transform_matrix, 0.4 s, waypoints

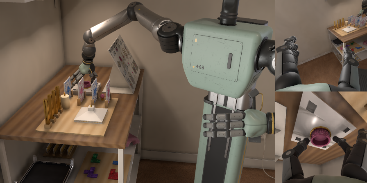R 65 -820 871, -10 -29 -95, 93 -36 2, 66, tips 0 -43 145, 23 97 133, 0 41 147, -23 97 133. L 441 142 1118, 34 -92 -17, -90 -27 -35, 126, tips 0 76 145, 23 -74 147, 0 -74 147, -23 -74 147. Base. Camera 1161 422 1536, -73 -56 -40, -62 79 2
right matrix: 0.350 0.932 -0.095 0.065 0.887 -0.362 -0.286 -0.820 -0.301 0.015 -0.954 0.871; gripper: 0.066; thumb: 0.000 -0.043 0.145; index: 0.023 0.097 0.133; middle: 0.000 0.041 0.147; ring: -0.023 0.097 0.133
left matrix: -0.277 -0.899 0.340 0.441 -0.274 -0.265 -0.924 0.142 0.921 -0.349 -0.173 1.118; gripper: 0.126; thumb: 0.000 0.076 0.145; index: 0.023 -0.074 0.147; middle: 0.000 -0.074 0.147; ring: -0.023 -0.074 0.147
base: 0.000 0.000 0.000

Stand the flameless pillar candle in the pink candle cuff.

right matrix: 0.242 0.969 -0.055 0.076 0.927 -0.248 -0.282 -0.815 -0.287 0.018 -0.958 0.974; gripper: 0.061; thumb: 0.000 -0.040 0.145; index: 0.023 0.102 0.129; middle: 0.000 0.038 0.147; ring: -0.023 0.103 0.129
left matrix: -0.278 -0.899 0.340 0.441 -0.273 -0.266 -0.925 0.143 0.921 -0.349 -0.171 1.118
